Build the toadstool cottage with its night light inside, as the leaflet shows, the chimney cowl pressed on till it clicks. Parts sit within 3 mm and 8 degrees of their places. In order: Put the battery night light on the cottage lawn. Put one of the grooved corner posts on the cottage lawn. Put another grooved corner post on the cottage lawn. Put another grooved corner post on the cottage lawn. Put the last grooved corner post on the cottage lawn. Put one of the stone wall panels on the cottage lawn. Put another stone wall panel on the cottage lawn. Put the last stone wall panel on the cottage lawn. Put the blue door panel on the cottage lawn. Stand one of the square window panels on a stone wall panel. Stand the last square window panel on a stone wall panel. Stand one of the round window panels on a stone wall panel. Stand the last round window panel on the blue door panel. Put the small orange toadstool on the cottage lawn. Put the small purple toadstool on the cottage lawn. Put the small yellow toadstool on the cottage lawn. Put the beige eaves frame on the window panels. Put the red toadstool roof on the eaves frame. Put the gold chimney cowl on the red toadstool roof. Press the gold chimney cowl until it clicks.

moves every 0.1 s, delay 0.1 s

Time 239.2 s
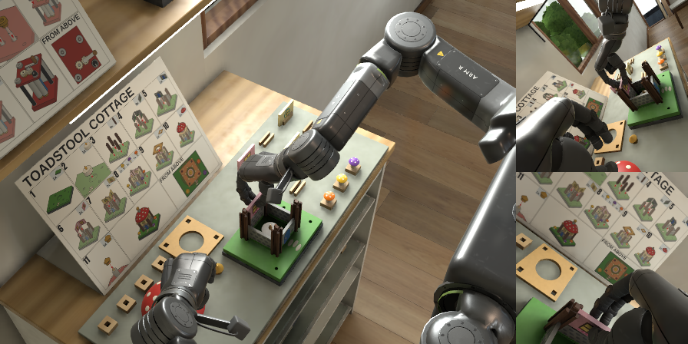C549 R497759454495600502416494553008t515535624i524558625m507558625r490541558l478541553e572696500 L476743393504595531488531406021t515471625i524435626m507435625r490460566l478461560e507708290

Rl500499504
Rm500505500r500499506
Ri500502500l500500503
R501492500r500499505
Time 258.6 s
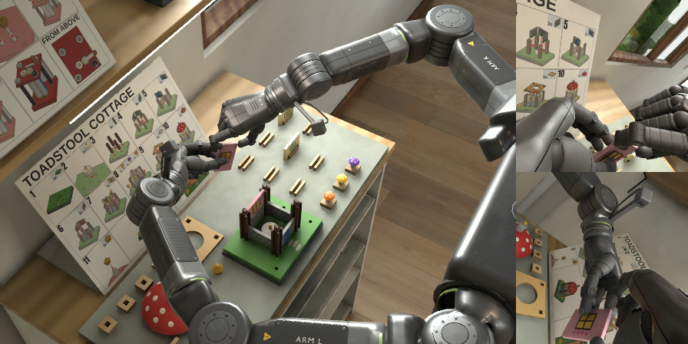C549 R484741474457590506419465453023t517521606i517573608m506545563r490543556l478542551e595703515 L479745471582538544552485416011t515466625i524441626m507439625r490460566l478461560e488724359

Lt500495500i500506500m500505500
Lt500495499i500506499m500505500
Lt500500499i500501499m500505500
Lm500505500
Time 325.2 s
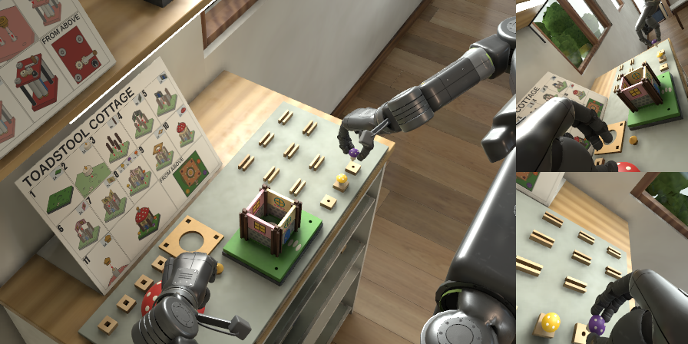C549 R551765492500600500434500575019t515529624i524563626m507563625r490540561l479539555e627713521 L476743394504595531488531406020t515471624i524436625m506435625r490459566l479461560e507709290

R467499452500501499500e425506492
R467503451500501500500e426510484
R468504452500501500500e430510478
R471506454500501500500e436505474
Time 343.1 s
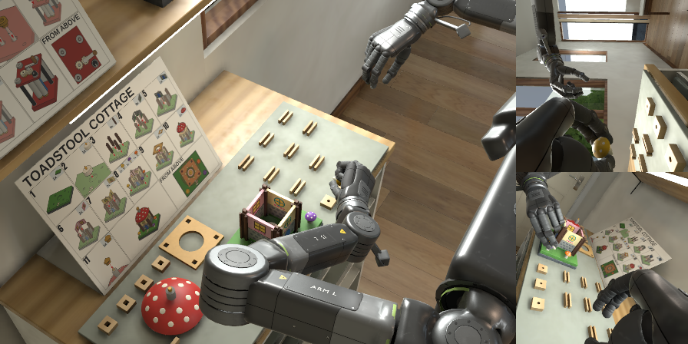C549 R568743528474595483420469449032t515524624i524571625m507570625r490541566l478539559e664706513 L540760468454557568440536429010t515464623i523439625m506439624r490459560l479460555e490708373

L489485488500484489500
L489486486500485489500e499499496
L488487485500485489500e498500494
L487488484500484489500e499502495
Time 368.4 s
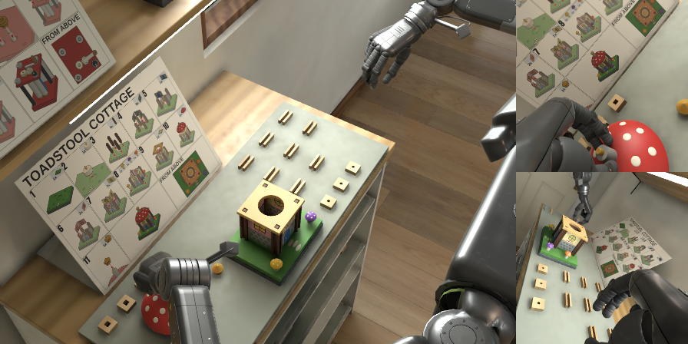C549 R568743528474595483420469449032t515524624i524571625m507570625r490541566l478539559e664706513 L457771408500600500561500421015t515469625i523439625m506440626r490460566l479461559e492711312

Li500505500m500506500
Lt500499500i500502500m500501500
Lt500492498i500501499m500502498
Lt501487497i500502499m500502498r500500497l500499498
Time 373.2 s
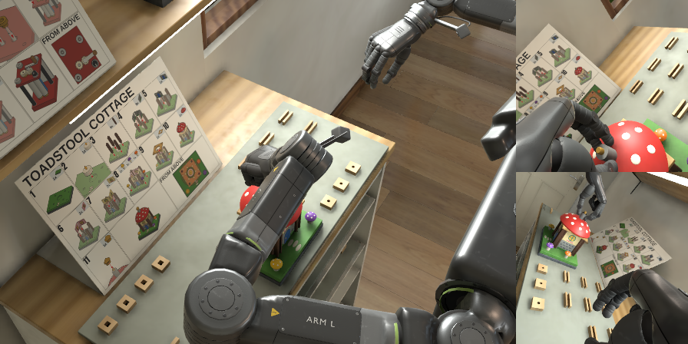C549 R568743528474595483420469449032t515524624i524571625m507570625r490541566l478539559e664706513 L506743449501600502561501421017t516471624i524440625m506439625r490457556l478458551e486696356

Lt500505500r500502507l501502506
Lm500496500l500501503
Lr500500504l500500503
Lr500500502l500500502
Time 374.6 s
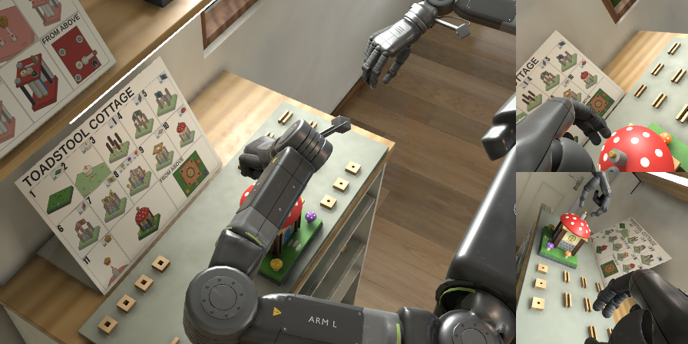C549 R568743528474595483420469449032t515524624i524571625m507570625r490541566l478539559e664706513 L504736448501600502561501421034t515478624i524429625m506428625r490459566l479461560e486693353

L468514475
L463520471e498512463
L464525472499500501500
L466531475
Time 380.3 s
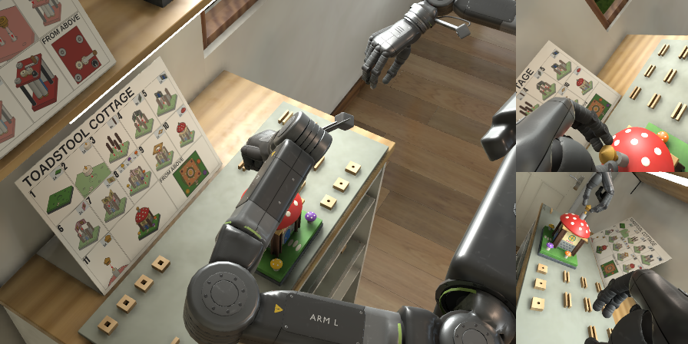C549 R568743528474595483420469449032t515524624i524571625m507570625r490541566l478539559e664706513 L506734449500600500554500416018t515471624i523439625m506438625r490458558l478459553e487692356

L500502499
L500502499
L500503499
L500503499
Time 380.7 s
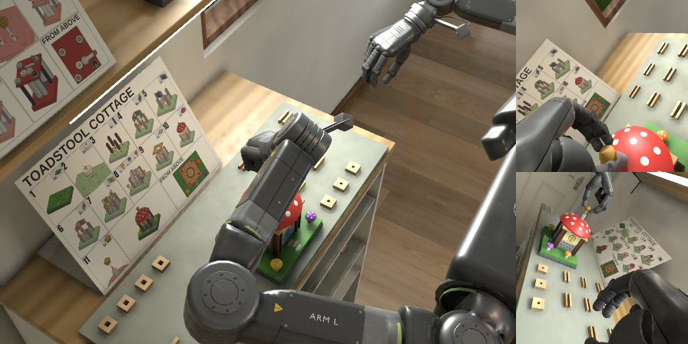C549 R568743528474595483420469449032t515524624i524571625m507570625r490541566l478539559e664706513 L506735449500600499554499416018t515471624i523439625m506438625r490458558l478459553e487692356

L500503498
L500504498
L500504499
hold
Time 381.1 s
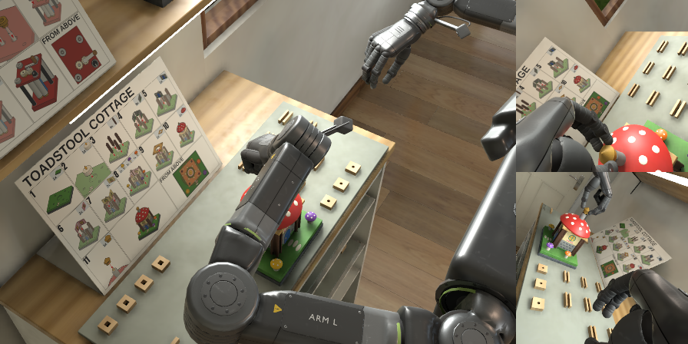C549 R568743528474595483420469449032t515524624i524571625m507570625r490541566l478539559e664706513 L506737449500600499554499416018t515471624i523439625m506438625r490458558l478459553e487693356

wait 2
Lt500496499i500501500m500502499
Lt501500500i500501500m500501500
Lt500501500i500499500m500499500
Lt500502500i500498500m500498500
Lt500502500i500497500m500497500
Lt500503500i500497500m500497500
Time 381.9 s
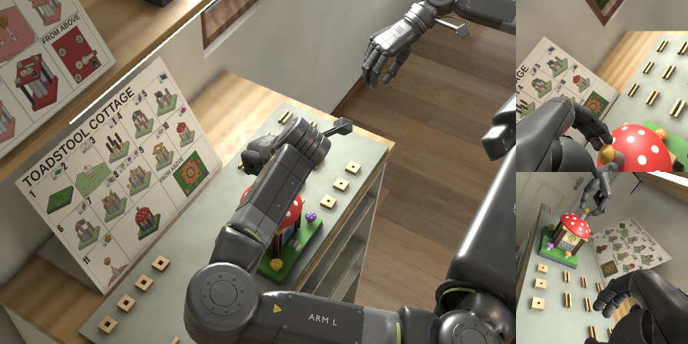C549 R568743528474595483420469449032t515524624i524571625m507570625r490541566l478539559e664706513 L506737449500600499554499416022t515473624i524437625m506436625r490458558l478459553e487693356

Lt500503500i500495500m500494500r500500502l500500502
Li500495500m500496500r500500504
Lt500501500m500497500r500501504l501501505
Lr500500503
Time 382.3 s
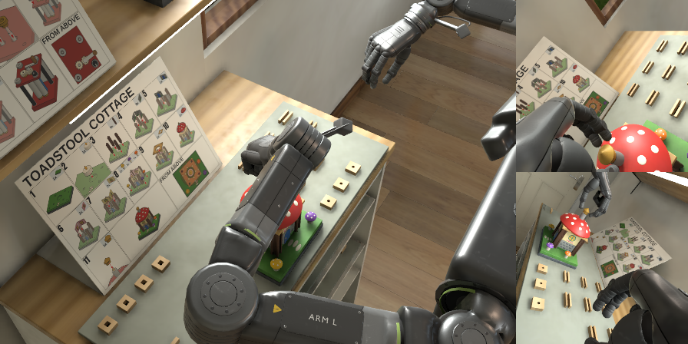C549 R568743528474595483420469449032t515524624i524571625m507570625r490541566l478539559e664706513 L506737449500600499554499416030t515476624i524431625m506431625r490458561l478460555e487693356

L500496498r500500502l500501504
L499491498501500500500r500500502
L499487498
L499486499501500500500r500500502
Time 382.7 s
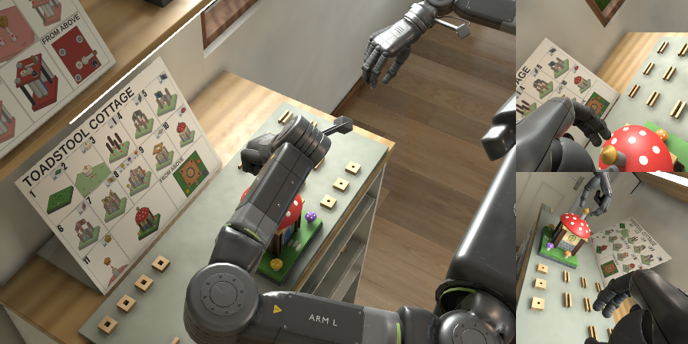C549 R568743528474595483420469449032t515524624i524571625m507570625r490541566l478539559e664706513 L506735449500600499554500416031t515476624i524431625m506431625r490459564l478461559e487692356

L500489499r500501501l501500501
Lr500501501
Lr500501501
hold
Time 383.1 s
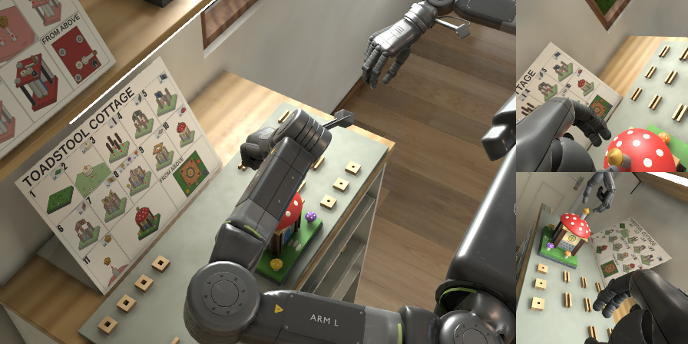C549 R568743528474595483420469449032t515524624i524571625m507570625r490541566l478539559e664706513 L506732449500600500554500416031t515476624i524431625m506431625r490460566l479461560e487691356

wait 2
Lt500497500i500503500m500503500
Lt500495500i500505500m500505500
Lt500495500m500505500
Lt500496500i500505500m500505500
Lt500496500i500505500m500505500
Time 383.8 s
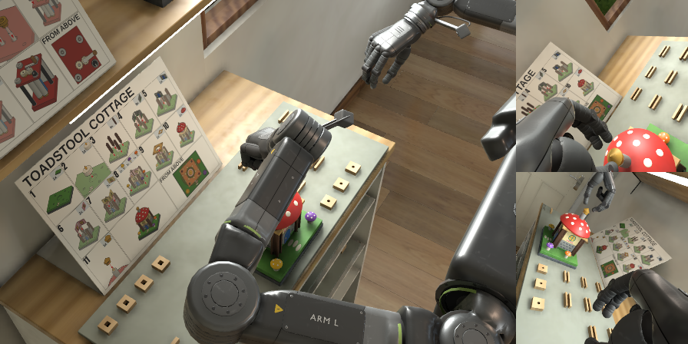C549 R568743528474595483420469449032t515524624i524571625m507570625r490541566l478539559e664706513 L506732449500600500554500416021t515471624i524435625m506435626r490460566l479461560e487691356

Lt500496500i500505500m500505500
Lt500496500i500505500m500506500
Lt500496500i500505500m500506500
Lt500496500i500505500m500506500
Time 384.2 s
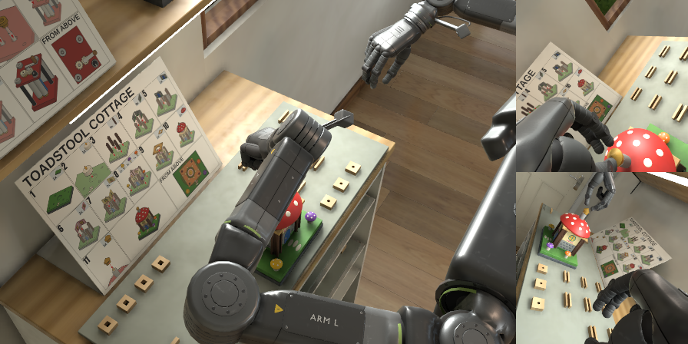C549 R568743528474595483420469449032t515524624i524571625m507570625r490541566l478539559e664706513 L506732449500600500554500416009t515466624i524442626m506443626r490460566l479461560e487691356

Lt500496500i500505500m500506500
Lt500495500i500506500m500505500
Lt499495500
Lt499495500
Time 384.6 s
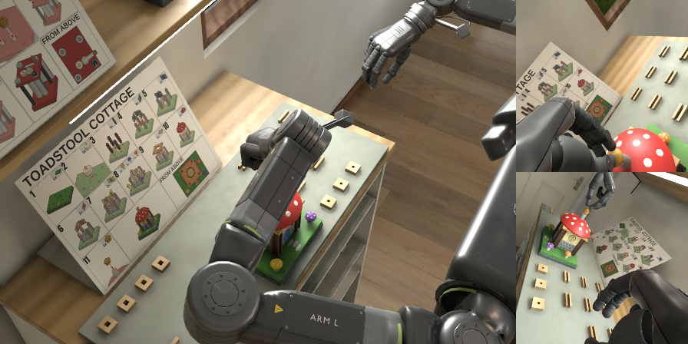C549 R568743528474595483420469449032t515524624i524571625m507570625r490541566l478539559e664706513 L506732449500600500554500416000t515461625i524448626m506449626r490460566l479461560e487691356

L500501498t500499499i500502499m500501499
L500504498t501492497i499505498m500504497r500500499l500500499e500500500
L499506499t502483493i498508496m499508495r500500497l500500497e500500500
L499505499t502481492i497509496m499509495l501500497
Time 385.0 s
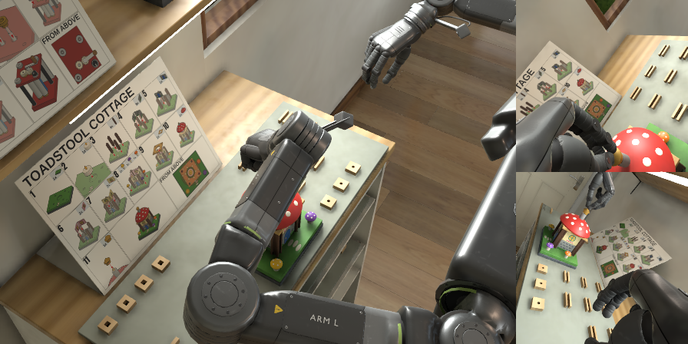C549 R568743528474595483420469449032t515524624i524571625m507570625r490541566l478539559e664706513 L506734449500600500554500416000t515458624i524451625m506451624r490460565l479461559e487691355

L500505499t501490497i498506498m500506498r500500497
L500506499t501496499i499504500m500504500r500500497l501500497
L500508499
L500510499500500499500t500494498r500499499l500499499
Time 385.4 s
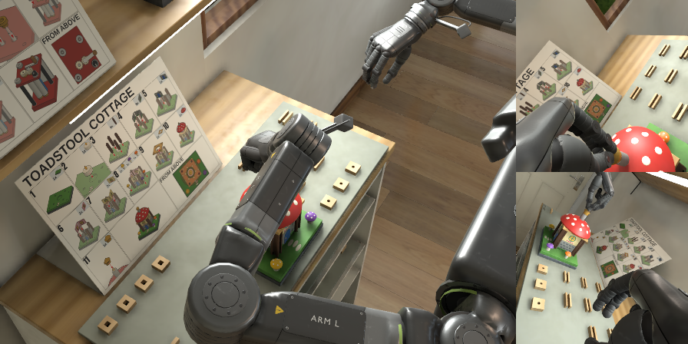C549 R568743528474595483420469449032t515524624i524571625m507570625r490541566l478539559e664706513 L506734449499600500554501416000t515459624i524451625m506453624r490460561l479461555e487692355

hold
Lr499499501
Ll500500501
hold
L500507499t500494498i499502499m500500499r500500501
L500499499t500502500i501492502m501492501r500500502l500501501
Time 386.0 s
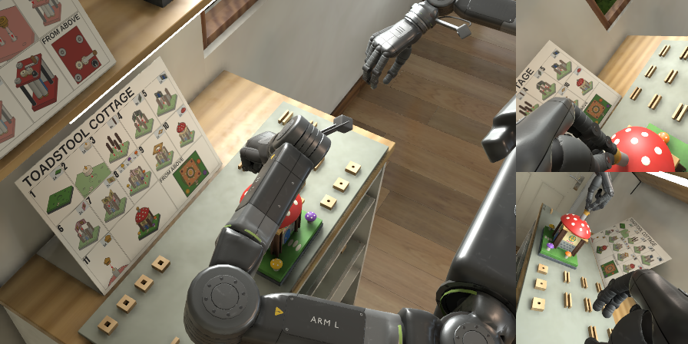C549 R568743528474595483420469449032t515524624i524571625m507570625r490541566l478539559e664706513 L506735449500600501554501416000t515459624i524452625m505454624r490459562l479460556e487692355

L500489498t500518502i503479503m501477503l500500502
L500480498t500527501i502468502m501468502r500500502l500500502
L499474495t500527500i502470500m500476500r500500502l500500502
L497474487500502500500i499482498m500484499r500500502
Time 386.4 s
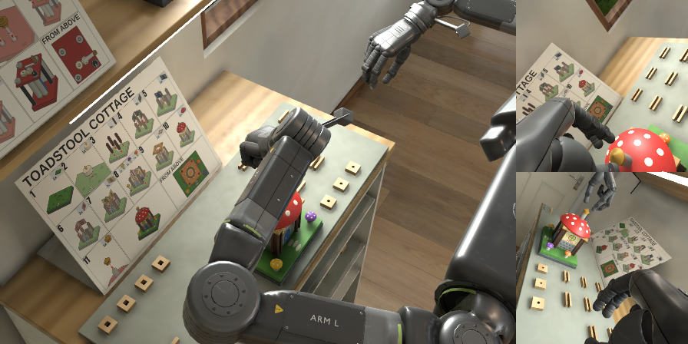C549 R568743528474595483420469449032t515524624i524571625m507570625r490541566l478539559e664706513 L506728449500600500554500416042t515482625i526426628m506424626r490459564l478460558e487689355

L494477476500503500500i498491497
L491482463500504500500r500501501e499495462
L489488453500505500500i499499499e500500451
L488491448500506500500e502506445
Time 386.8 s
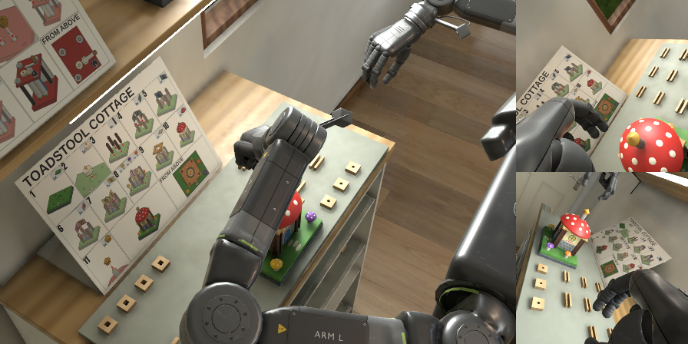C549 R568743528474595483420469449032t515524624i524571625m507570625r490541566l478539559e664706513 L502721436500600500549500413058t515490624i524417625m506418626r490460566l478460559e487687340

L487494447500506500500e506509445
L487495447500506500500
L488495449500506500500
L490496456499505499500
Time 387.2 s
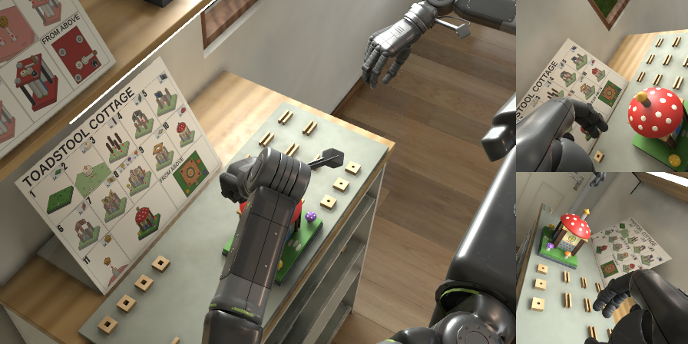C549 R568743528474595483420469449032t515524624i524571625m507570625r490541566l478539559e664706513 L497719414499600501542501409058t515490624i524417625m506418626r490460566l478460559e491692317

L492497466499504499500
L494498481
L497499493
hold
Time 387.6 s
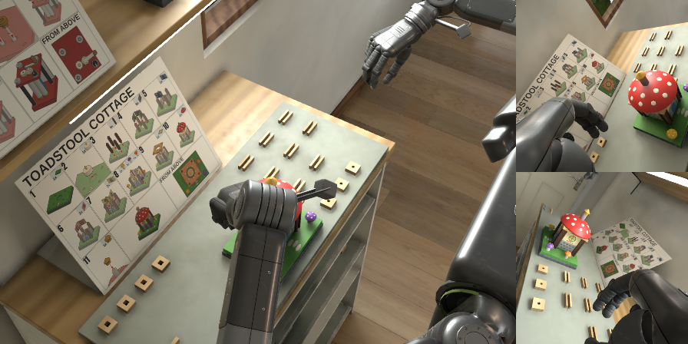C549 R568743528474595483420469449032t515524624i524571625m507570625r490541566l478539559e664706513 L495718405500600500538500408058t515490624i524417625m506418626r490460566l478460559e495694308

hold
hold
hold
L499500499
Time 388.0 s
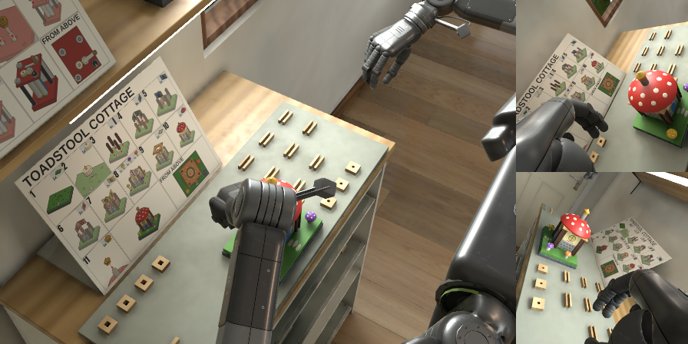C549 R568743528474595483420469449032t515524624i524571625m507570625r490541566l478539559e664706513 L495718405500600500538500408058t515490624i524417625m506418626r490460566l478460559e495694308

hold
L499500499
hold
hold
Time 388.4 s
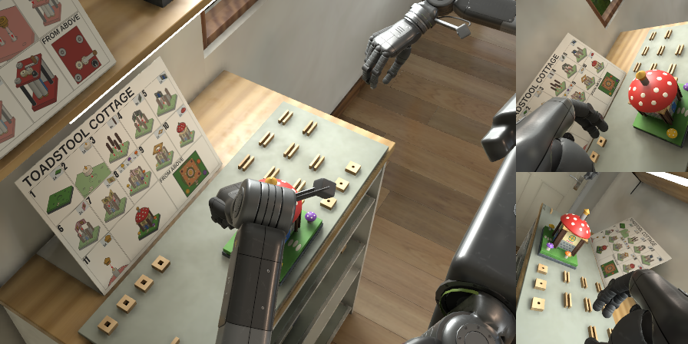C549 R568743528474595483420469449032t515524624i524571625m507570625r490541566l478539559e664706513 L495718405500600500538500408058t515490624i524417625m506418626r490460566l478460559e495694308

hold
hold
hold
hold
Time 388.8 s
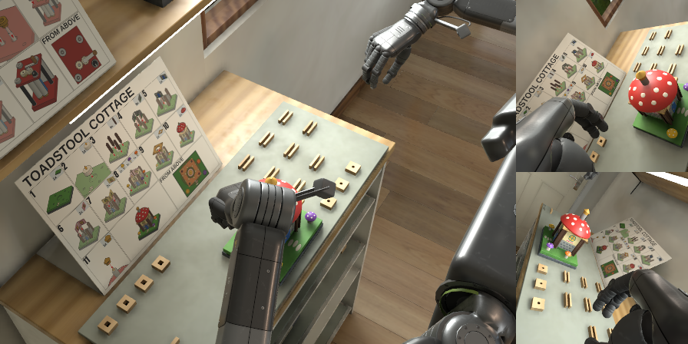C549 R568743528474595483420469449032t515524624i524571625m507570625r490541566l478539559e664706513 L495718405500600500538500408058t515490624i524417625m506418626r490460566l478460559e495694308

done
